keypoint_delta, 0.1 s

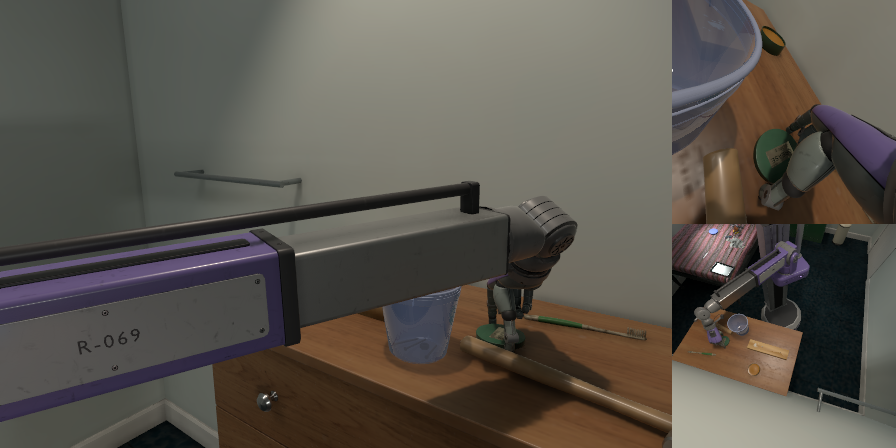R 270 351 709, -1 100 -5, 7 5 100, 54, tips 15 -2 122, 15 97 120, 6 36 86, -9 31 78, -18 32 70. Camera 1313, 0 22 98, 100 2 0

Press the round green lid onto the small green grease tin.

R500501500501501519498499479t501506501i500494502m500498496r500499496l501499496
